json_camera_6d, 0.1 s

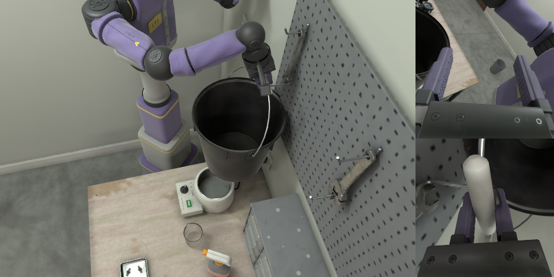R 154 -155 907, 31 44 84, -92 35 15, 20. L 48 -406 915, -46 81 -35, -83 -54 -16, 68. Camera 1321, 0 -53 -85
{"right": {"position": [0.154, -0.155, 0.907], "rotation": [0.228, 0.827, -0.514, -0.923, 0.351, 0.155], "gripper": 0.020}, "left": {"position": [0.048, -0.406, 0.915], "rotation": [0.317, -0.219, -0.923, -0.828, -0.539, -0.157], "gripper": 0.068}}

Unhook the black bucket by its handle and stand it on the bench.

{"right": {"position": [0.151, -0.161, 0.896], "rotation": [0.227, 0.826, -0.515, -0.926, 0.348, 0.149], "gripper": 0.000}, "left": {"position": [0.046, -0.406, 0.915], "rotation": [0.315, -0.218, -0.924, -0.829, -0.538, -0.155], "gripper": 0.068}}
